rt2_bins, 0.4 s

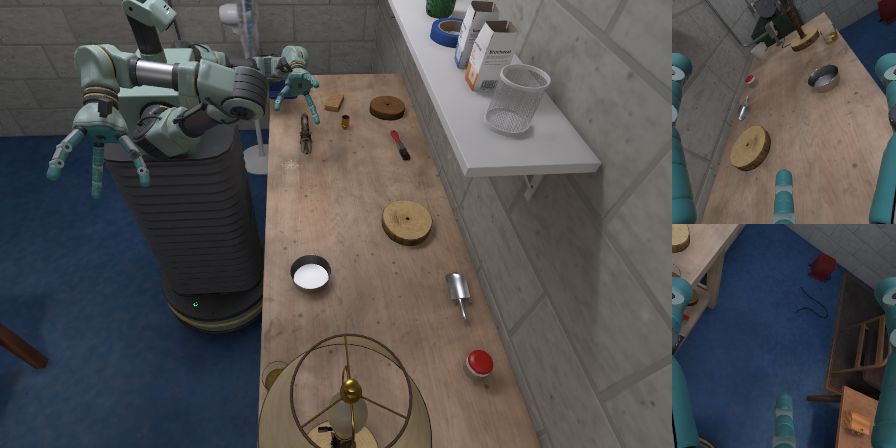R 49 -549 478, 2 -85 -52, -100 -2 0, 142, tips 0 -82 147, 71 41 147, -71 41 147. L 445 -39 306, 9 -99 -13, -100 -8 -3, 142, tips 0 82 147, 71 -41 147, -71 -41 147. Camera 432 -1127 1005, 8 64 -76, 100 -9 3

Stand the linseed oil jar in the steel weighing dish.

0 127 128 157 128 128 128 0 128 128 128 128 128 128 128 128 128 128 128 158 128 128 128 0 128 128 128 128 128 128 128 128 128
